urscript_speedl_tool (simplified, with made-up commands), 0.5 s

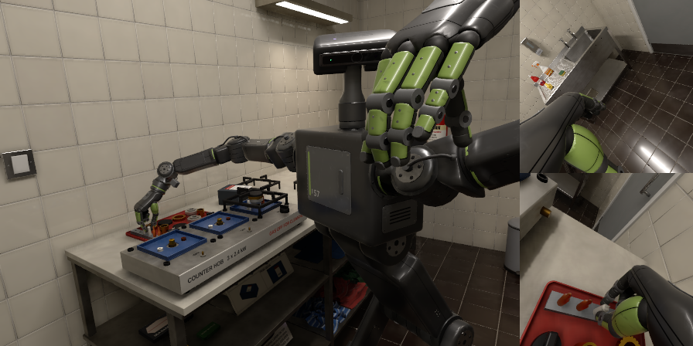R -443 446 1211, 0 100 0, -79 0 -61, 0, tips 15 37 124, 16 59 125, 7 44 70, -10 40 62, -21 40 56. L 145 48 311, 0 100 0, 89 0 46, 96, tips 15 12 123, 21 -106 124, 4 -106 125, -13 -107 122, -28 -104 102. Base. Camera 1350, -1 21 98, 100 6 0

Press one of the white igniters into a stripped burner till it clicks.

right: speedl(in_tool([0.001, 0.000, -0.023, 0.00, 0.00, 0.00]), a=5)
right: rq_move(255)
right: set_thumb([0.000, 0.000, 0.000])
right: set_index([0.000, 0.000, 0.000])
right: set_middle([0.000, 0.000, -0.007])
right: set_ring([0.000, 0.002, -0.006])
right: set_little([-0.001, 0.001, -0.006])
left: speedl(in_tool([0.000, 0.000, 0.000, 0.00, 0.00, 0.00]), a=5)
left: rq_move(0)
left: set_thumb([0.000, 0.000, 0.000])
left: set_index([0.000, 0.000, 0.000])
left: set_middle([0.000, 0.000, 0.000])
left: set_ring([0.000, 0.000, 0.000])
left: set_little([0.000, 0.000, 0.000])
set_base([0.000, 0.000, 0.000])
